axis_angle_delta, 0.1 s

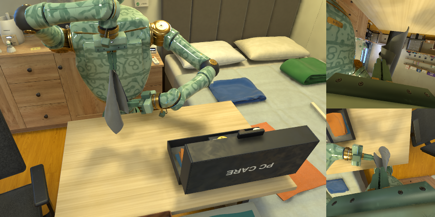R 435 -12 386, -7 0 -100, 7 -100 0, 2. L 408 30 188, -40 -88 -24, 91 -41 0, 2. Base. Camera 1301 -11 811, -79 17 -59, 21 98 0

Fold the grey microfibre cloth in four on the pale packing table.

right position: 0.0 0.0 0.0; rotation: -0.01 0.18 0.98 0.1; gripper: 0.0
left position: 0.0 0.0 0.0; rotation: 0.61 -0.66 0.45 0.1; gripper: 0.0
base: 0.0 0.0 0.0
